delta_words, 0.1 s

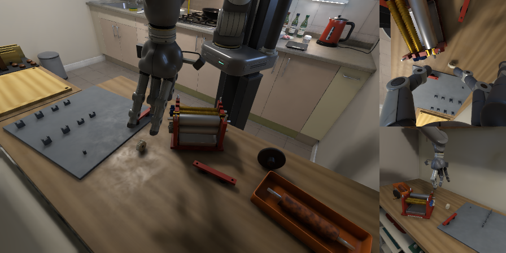R -58 288 445, -3 100 9, -29 7 -95, 52, tips 0 -39 176, 30 125 157, 0 36 178, -30 122 160. Base. Camera 480, 4 65 76, 100 -7 0

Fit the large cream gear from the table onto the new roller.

R left 46 down 23 near 7 tipnear 7 cw 6 tipleft 1 close 1t500500500i500500500m500501499r500504496 B500500500
